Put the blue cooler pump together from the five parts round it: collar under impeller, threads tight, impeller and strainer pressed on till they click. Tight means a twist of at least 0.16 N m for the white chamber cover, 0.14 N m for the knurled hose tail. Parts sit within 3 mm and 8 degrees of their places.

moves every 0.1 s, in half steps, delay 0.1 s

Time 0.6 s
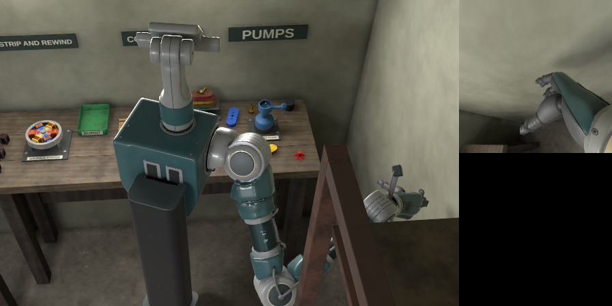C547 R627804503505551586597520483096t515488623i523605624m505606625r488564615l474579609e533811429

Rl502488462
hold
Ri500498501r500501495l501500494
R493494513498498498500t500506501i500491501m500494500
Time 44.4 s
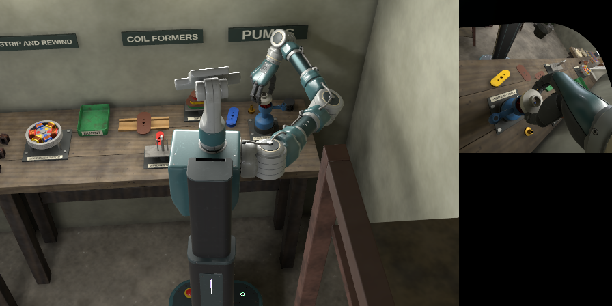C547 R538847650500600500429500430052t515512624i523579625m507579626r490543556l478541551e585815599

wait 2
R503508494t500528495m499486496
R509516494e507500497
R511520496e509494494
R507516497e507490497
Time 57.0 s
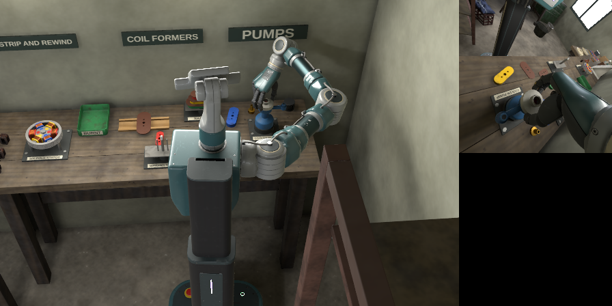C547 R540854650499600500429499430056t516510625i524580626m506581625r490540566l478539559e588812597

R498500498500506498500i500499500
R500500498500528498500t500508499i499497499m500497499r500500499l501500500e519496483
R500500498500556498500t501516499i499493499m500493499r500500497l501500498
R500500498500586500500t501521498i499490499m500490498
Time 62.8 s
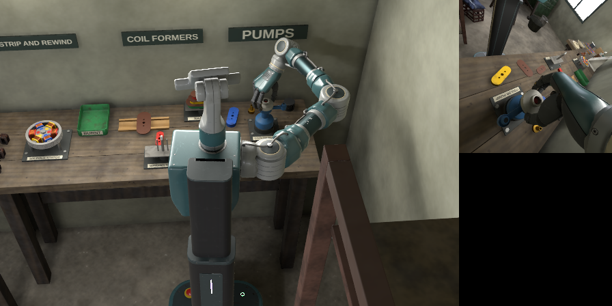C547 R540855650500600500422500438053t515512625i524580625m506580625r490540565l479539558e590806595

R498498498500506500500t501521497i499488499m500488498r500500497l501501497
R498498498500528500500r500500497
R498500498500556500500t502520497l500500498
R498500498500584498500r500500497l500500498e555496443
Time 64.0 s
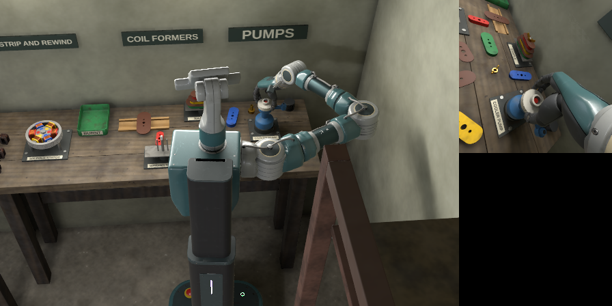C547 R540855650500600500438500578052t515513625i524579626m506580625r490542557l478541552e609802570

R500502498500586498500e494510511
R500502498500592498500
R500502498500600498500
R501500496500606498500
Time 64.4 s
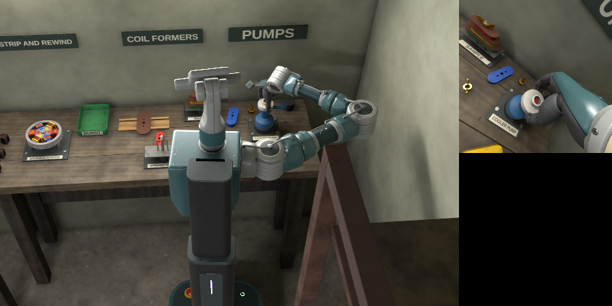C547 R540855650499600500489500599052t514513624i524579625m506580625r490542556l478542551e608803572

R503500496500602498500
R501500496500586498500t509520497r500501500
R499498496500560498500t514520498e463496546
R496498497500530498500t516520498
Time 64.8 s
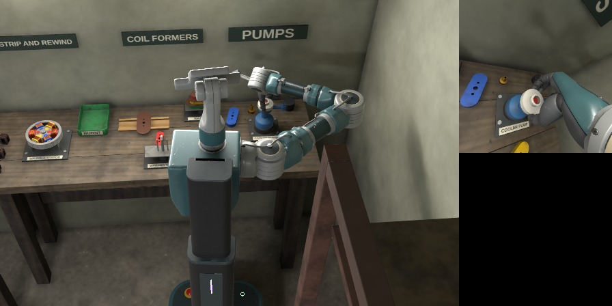C547 R541855650500600501554500584050t507514624i525579625m506579625r490543556l478542551e599803586

hold
Rt517520497m500490498
R494498499t518520497i496488498
R494498499500508500500
R494498499500518500500
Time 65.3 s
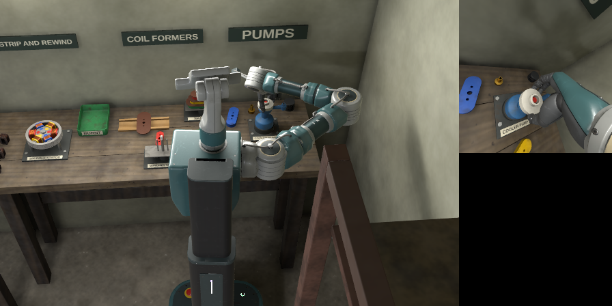C547 R541855650501600501557499582049t508514624i525579625m506578625r490543556l478542551e598803587

R494498499500530502500
R494498499500540502500
R496498499500542500500
R492498501500536500500e471496527
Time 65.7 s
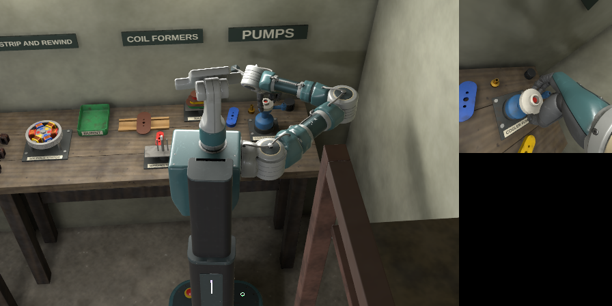C547 R541855650500600500570500571050t508513624i524579625m507578625r490543556l478542551e595803590

R491498502500526500500
Rt515521497i497487498m499492498
hold
hold
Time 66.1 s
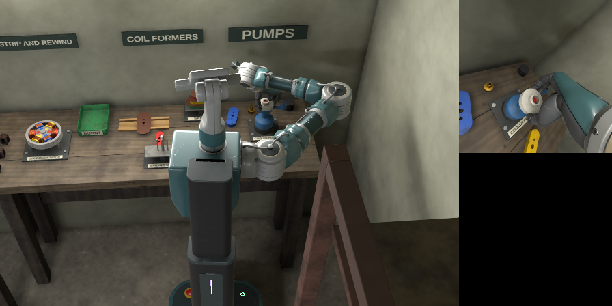C547 R541855650501600500582499558051t511513624i524579625m506578625r490543556l478542551e591803594

Rt508511499i498494499m500495499
R494498501t499500500i501500500m501500500
R494498501500500502500t500499500i500501500m501501500
R494498501500498502500t501498500i500502500m500502500
Rt502498500m500502500
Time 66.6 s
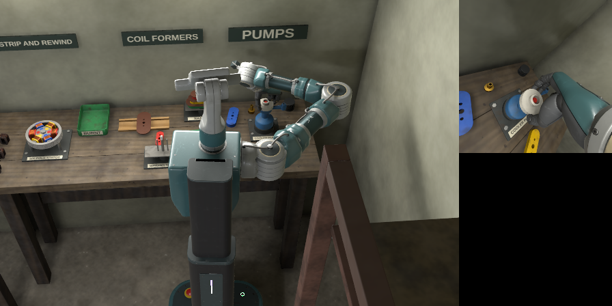C547 R541855650500600500581500558054t509511624i524581625m506580625r490543556l478542551e591803594

R496496499500498500500t501498500i500503500m500502500
R493482505t502494500i500506500m500507500r500498503l501498502
R489468514t504504500i500497500m501498500r500497510l501497509
R478472543500496500500t504511500i500491500m500494500
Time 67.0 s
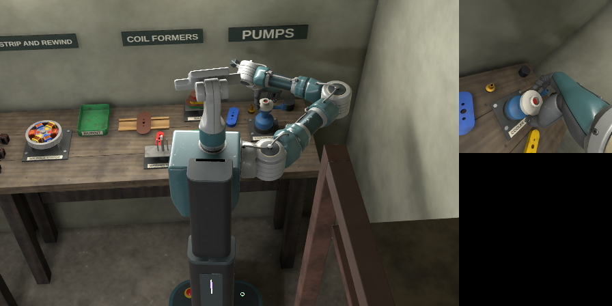C547 R540852652500600500581500559062t512507624i524585625m506585625r490541560l479540554e590801595

R465490569500494500500t503513500i500488500m500488500
R458524584500490500500t502507500i499497500m500497499r500500501l500500501
R459554580502488500500t501500500i500499500m500499500r500500501l500500501e448518537
R470574562502488500500i499500500m500499500
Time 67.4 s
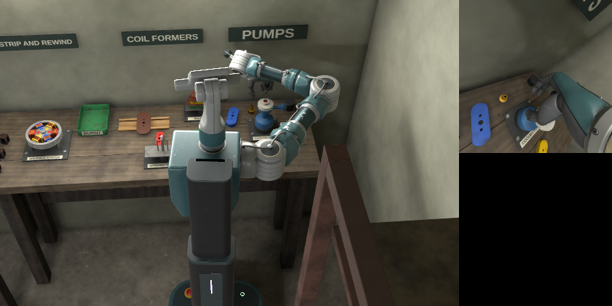C547 R532856668500600499577500564042t515519624i524576625m506577625r490540566l479539559e580803603

R478580541502490500500t500506499i500495499m500495499r500500499l500500499
R488572522t500501500i500498500m500498500r500501500l501500500
R494554509t500504500i500498500m500499500
R498528500t500510499i500495500m500495500r500501498l500500498
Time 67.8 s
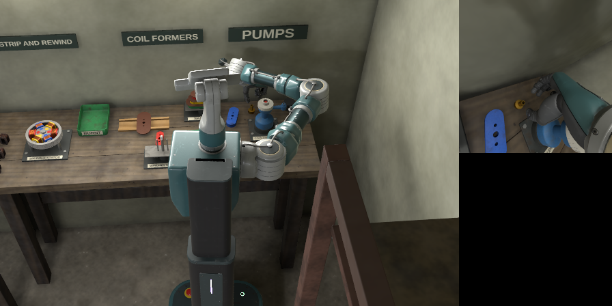C547 R529870674500600500574500567038t515521624i524573625m506574625r490540566l479539560e575810606

Rt500502500i500499500m500499500r500499500l500500499
Rt500509499i500496500m500495499r500500498l500500498
Rt499494501i500503501m500502501r500500501l500500501
R498502500r500500501
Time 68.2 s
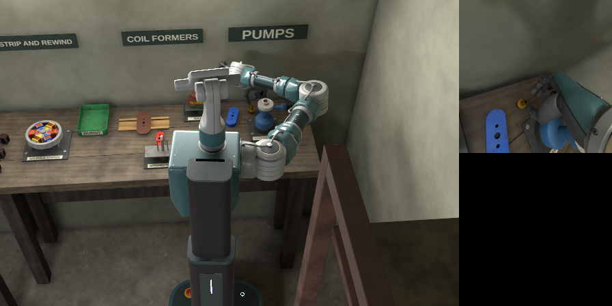C547 R529872674500600500574500567027t515528624i524570625m506570625r490540565l479539558e575810605

R495518503i500503500m500503501
R491538504t500497500
R491552502e485524505
R496556501e489524502
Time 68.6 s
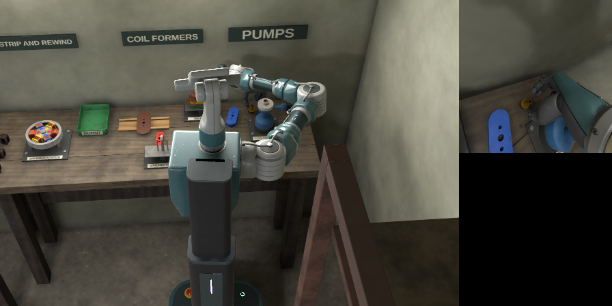C547 R528879675500600500574500567037t515521624i524573625m506573626r490540566l478539559e573814606

R498546500e494518501
R498534498
R498514498
hold
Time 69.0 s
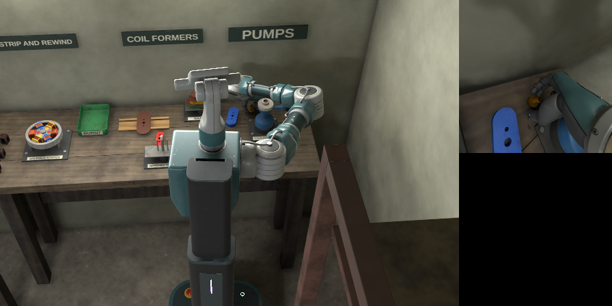C547 R529886675500600500574500567037t515521624i524573625m506572625r490540566l478539559e572817607

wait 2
R498500498t501503500i500498500m500497500
Rt500505500i500495500m500495500
hold
Rt500504500i500495500m500495500
Rt500504500i500495500m500495500
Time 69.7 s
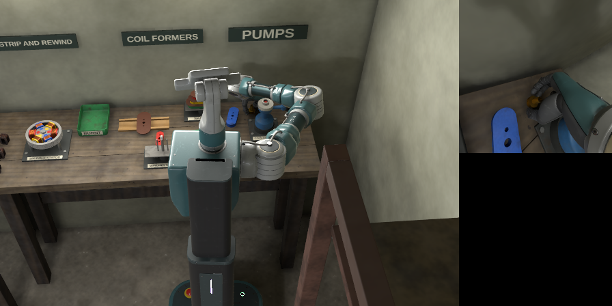C547 R528886675500600500574500567029t515524624i524568625m506568625r490540566l478539559e572817606

Rt500504500i500495500m500495500
R498500498t500504500i500495500m500495500
Rt500505500i500495500m500495500
Rt500501500i500495500m500499500
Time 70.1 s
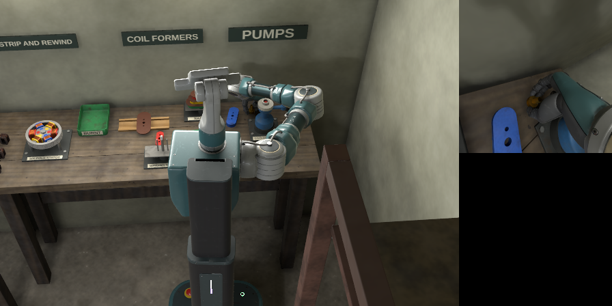C547 R528885675500600500574500567022t515526625i524563625m506563626r490540566l478539559e572817606

Rt501506499i500498499m500498499
Rt501514496i499495498m500495497r500501498l501500498
Rt502522493i498492497m500491496r500500497
Rt502523493i498491497m500490496l501501497
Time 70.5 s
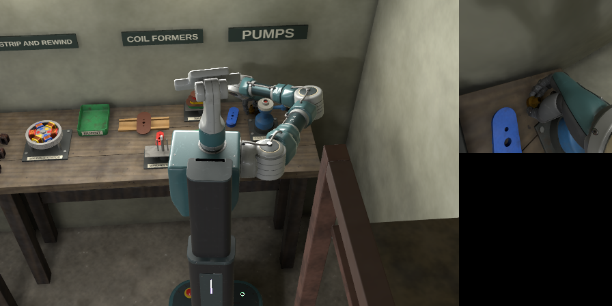C547 R528886675500600500574500567019t515527624i524562625m506561625r490541565l479539558e572817606

Ri498489496m499490496r500500497
Rr500500497l501500498
Rl500500498
Rr500500497l500500498
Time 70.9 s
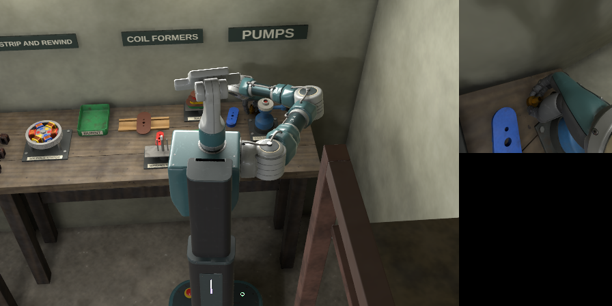C547 R528886675500600500574500567018t515528624i523562625m506561625r490540562l479540555e572817606

R498496498
R498480498r500501497l500501498
R499458496500496498500
R501442496500478498500
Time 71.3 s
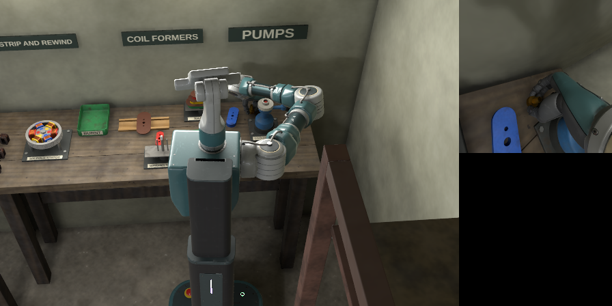C547 R528883675500600500574500567018t515528624i523562625m505561625r490541559l479541553e573815606

R505440495500458500500r500501498l500501498
R507444493500442502500
R508446491500434500500e563466459
R506450491500430500500r499501499e559468458
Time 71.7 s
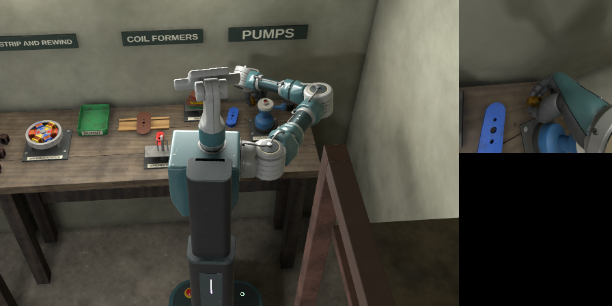C547 R530872674500600500549500587018t515528624i523562625m505561625r490542556l478542551e584808600

R506456489500428500500e557478456
R508460489500426500500
R510460488500426502500
R510464488500426502500
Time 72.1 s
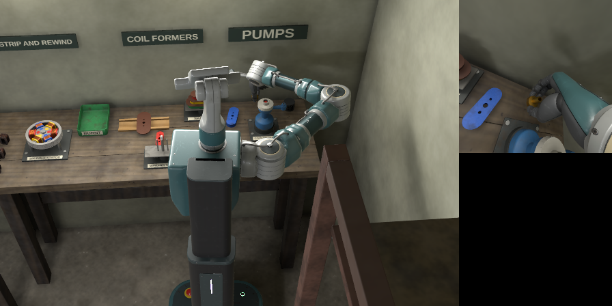C547 R532862672500600500498500600018t515528624i523562625m505561625r490542556l478542551e595804591

R513464486500426500500
R513466486500426500500
R513468484500426500500
R515470485500424500500
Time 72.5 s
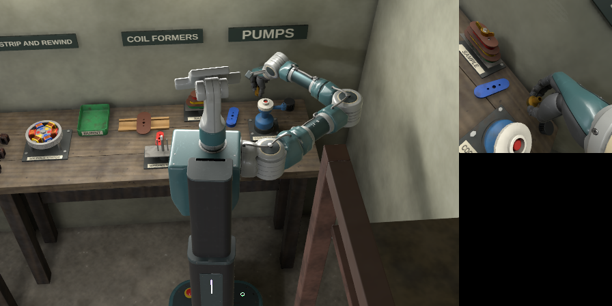C547 R534856670500600500453500588018t515528624i523562625m505561625r490542556l478542551e599804586

R515470483500424500500
R518472481498424500500
R518474479498424500500e487502518
R520474477500424500500e481498523
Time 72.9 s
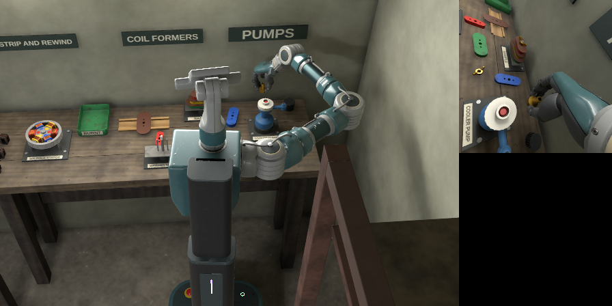C547 R539849666500600500411501546018t515528624i523562625m505561625r490542556l478542551e599806586

R520474477500426500500t501521493r500501500e477500526
R525480474500426500500
R527482473500426500500
R530486469498428500500
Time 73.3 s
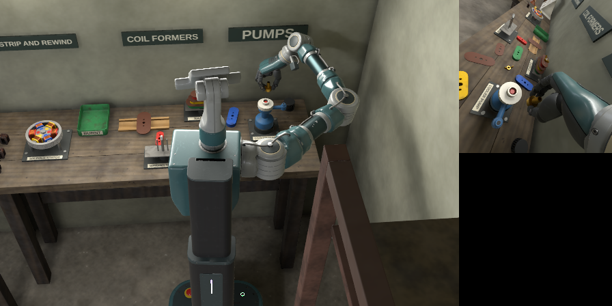C547 R544845662500600500400500494018t514528624i523562625m505561625r490543556l478542551e594806591

R533492467498430498500
R534502468498434498500
R534514468500442498500
R525528474498462498500e497502504
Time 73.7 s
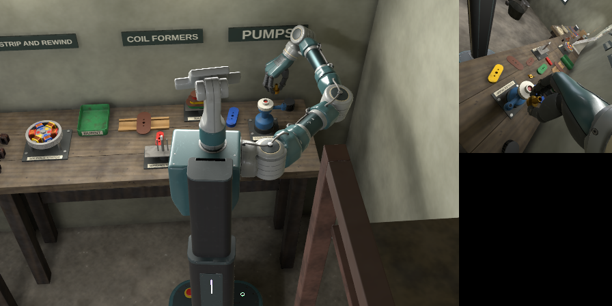C547 R551844656500600500415500448018t514528624i523562625m505561625r490543556l478542551e591806595

R515534483498482498500e502500498
R505522493t501518495i499490497m501492497e500502498
Rt500515496i499492498m501494498e498504500
R496500497
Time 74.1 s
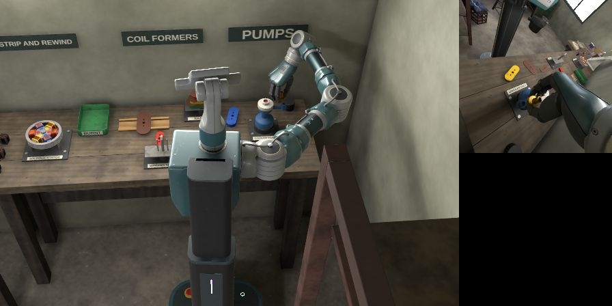C547 R555849653500600500422500438018t514528624i524562625m506561625r490543556l478542551e591806594

Rt501515496
R501500496
R507506493
R512514490
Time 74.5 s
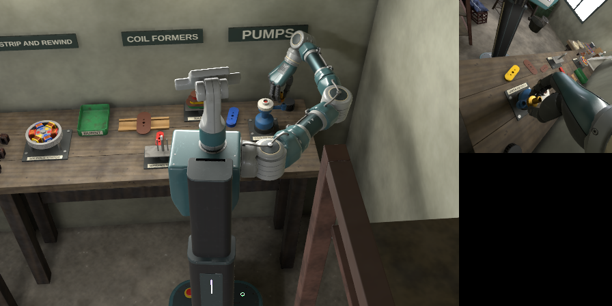C547 R555850653500600500422500438018t514528624i524561626m507561626r490543556l478542551e592807594

R510518490
R505516493
R501512496
R498510498
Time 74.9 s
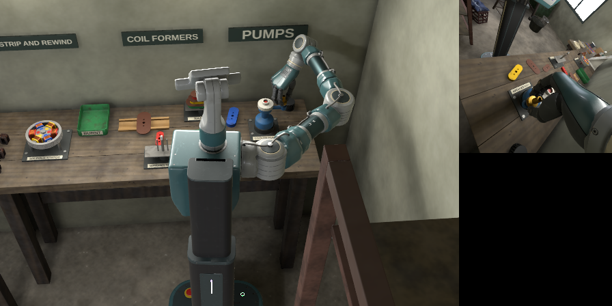C547 R557854652500600500422500438018t514528624i524561625m507561626r490543556l478542551e593809592

Rt503516496
Rt503517495
R498504498t503519494i498491497m499493497
Rt503522493i498490496m499492496
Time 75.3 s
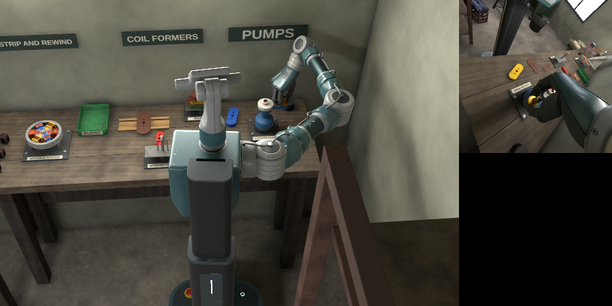C547 R557854652500600500422500438018t514528624i524561625m507561625r490543556l478542551e593809592

R498504498500504500500m499491496
R498502498500528500500m500492497
R498502498500556498500
R498502498500586498500e555500437
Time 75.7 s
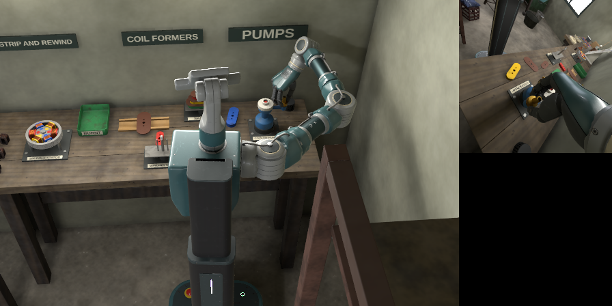C547 R557854652500600500414500448018t514528624i523561625m506560625r490543556l478542551e594809591

R498502498500608500500
R500502498502618500500
R500502498500618500500
R498504498500610500500t504520494e541488424
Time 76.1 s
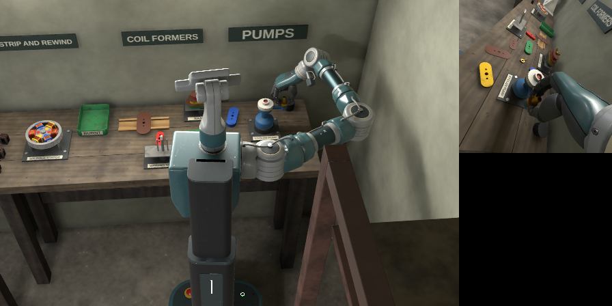C547 R558854652501600499405501531018t514528624i524561625m507561625r490543556l478542551e609809572

R498504498502600500500
R498504498502594500500
R498504498500590500500
R498504498500590500500
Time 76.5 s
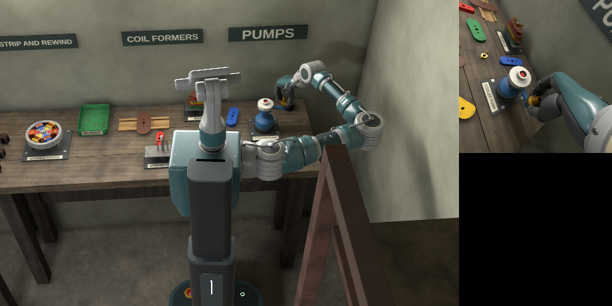C547 R558854652500600500446500584018t514528624i524561625m507561625r490543556l478542551e613806562

R498504498500590498500
R499502496500590498500
R498502498500594498500
R498504498500606500500
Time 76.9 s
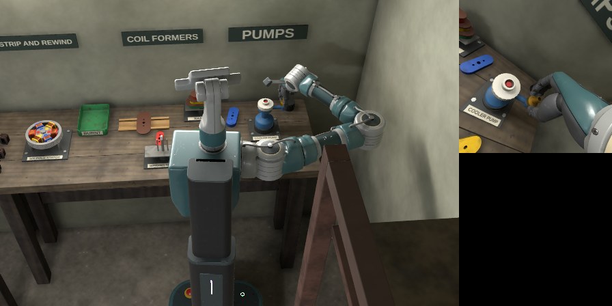C547 R558854652500600500508500600018t515528624i524561625m507561625r490543556l478542551e612806565

R498502498500614498500
R498502498500618498500e449498588
R498500498500614498500
R498498498500596498500e448494572
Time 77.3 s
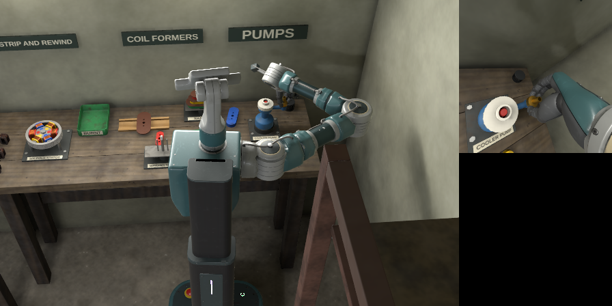C547 R558854652499600500571501570018t515528624i523561625m507560625r490543556l478542551e605806578

R498494498500572498500
R498492498500540498500
R498490498
hold
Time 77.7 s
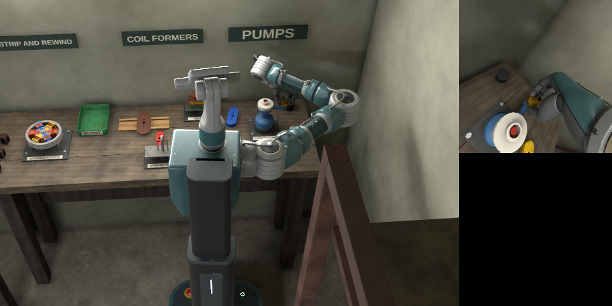C547 R558854652500600500594500534018t514528624i523561625m507561625r490543556l478542551e597806588

hold
Rt504519494i499491497m499493497
R498494498t502509498i499496499m500497499
R496494497500498500500t500499500i499500500m501500500
R496496499500492500500i500501500m500501500
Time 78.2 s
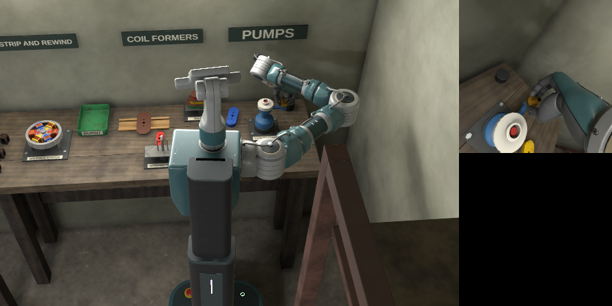C547 R558854651500600500594500534019t515527624i524562625m507561625r490543556l478542551e597806589

R496498499500472500500t500498500i500501500m500502500
R496502497500446500500t500498500i500502500
R496502497500416500500t500496500i500504500m500504500
R498502498500396500500t500496500i500507499m500509499r500498503l500498504
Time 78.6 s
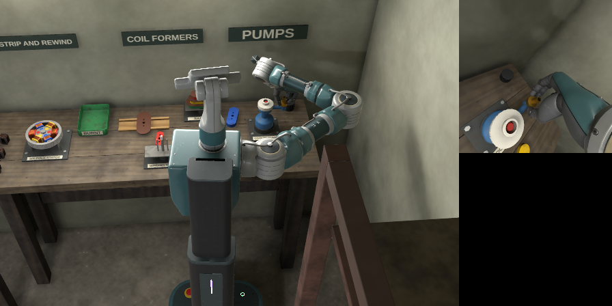C547 R558854652500600500581500559024t515525624i524565626m507564626r490543556l478542551e603806581

R498500498500386502500t500498500i500506500m500510499r500497504l500499503
R499500496500384502500m500505500r500498506l501498506
R498500498500392500500i500501500l501500503
R498500500500404500500m500498500l500500503
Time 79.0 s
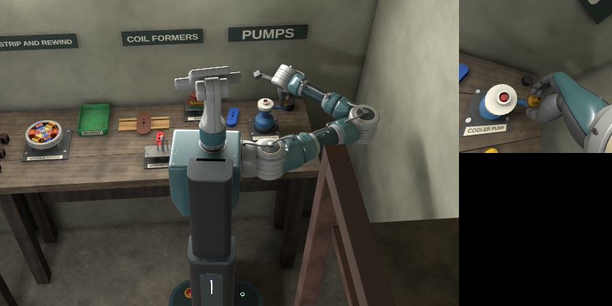C547 R558854651500600499523501597035t515522624i524571625m507573625r490540560l478540554e611807568

R496500499500410502500r500500502l500500502
R498500498499414504500r500500502
R498500498500416502500r500500502
R498500498500414502500r500500502l501500501
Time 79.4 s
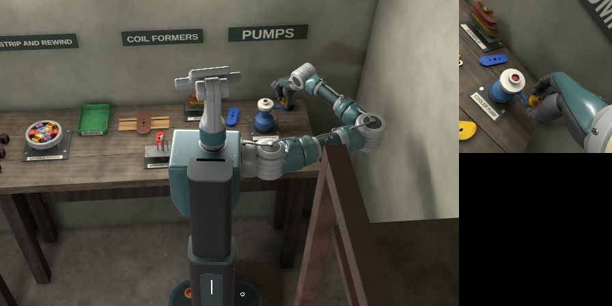C547 R558854651501600499451501587034t515522624i524571625m507571625r490540564l478540558e613808562

R496498499502412502500
R498498500500408502500e481494545
R498498500500398500500r500500501l500499501
R496496499500388500500
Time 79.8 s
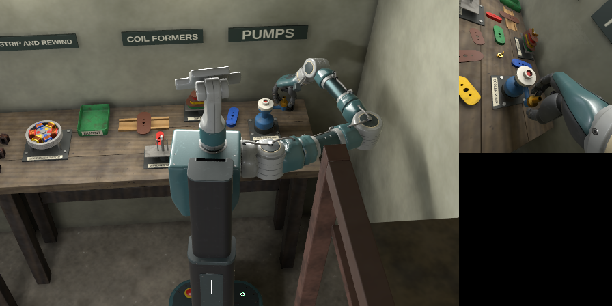C547 R558854652500600499408501540034t515522624i524571625m507571625r490540566l479540559e609808571

R494500497500382500500
R496498497500386502500t500503500i500499500m500498500e434496591
R496498497500402500500t500505500i500496500m500495500
R499496496500422500500t500505500
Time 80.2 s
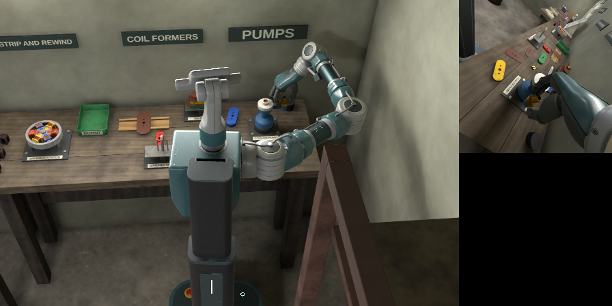C547 R558854652499600500408499461031t515524624i524570625m507570625r490540566l478539560e597808588

R499500496498456498500t500505500i500496500m500495500
R499500496498484498500t500505500i500496500m500495500
Rt500505500m500495500
R498500498500502498500t500499500i500496500m499500500
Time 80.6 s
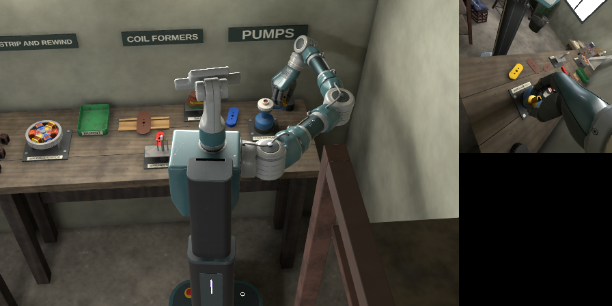C547 R558854652500600500422500438022t515528625i524566625m507565625r490540566l478539560e593808592

Rt501503499i500501500m499499499
R498500498500506500500t501510497i499497499m499495498r500500499l501501499
R498500498500528500500t502518495i499494498m500492497r500500497l501500497e517496483
R498500498500554500500t501515496
